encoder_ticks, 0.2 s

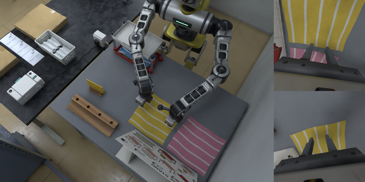R joints 85 -5 -86 36 -96 89 -39, 570 0 71, -1 -1 -100, -99 17 1, 39. L joints 89 20 -96 47 94 -85 -72, 599 195 67, -1 0 -100, -99 16 1, 41. Torso joints 337. Base. Camera 1036 213 1236, -39 -22 -89, -48 88 -1
3019,1986,1066,2461,954,3066,1609,39,3058,2280,954,2588,3116,1084,1226,41,337,0,0,2048

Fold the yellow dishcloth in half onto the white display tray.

3011,1970,1063,2422,950,3051,1587,39,3050,2272,955,2573,3112,1092,1220,41,337,0,0,2048
